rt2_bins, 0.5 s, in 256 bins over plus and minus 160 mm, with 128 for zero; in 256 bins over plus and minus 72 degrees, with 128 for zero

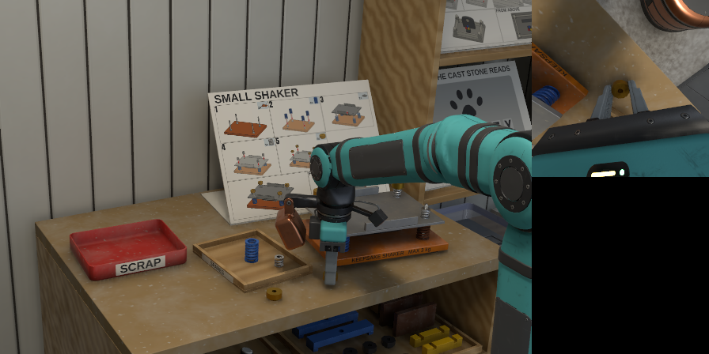R 570 -190 22, 0 0 -100, -64 77 0, 29. Camera -315 905 762, 65 -67 -36, -71 -71 3

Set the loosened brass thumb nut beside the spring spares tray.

0 128 128 126 128 128 127 156
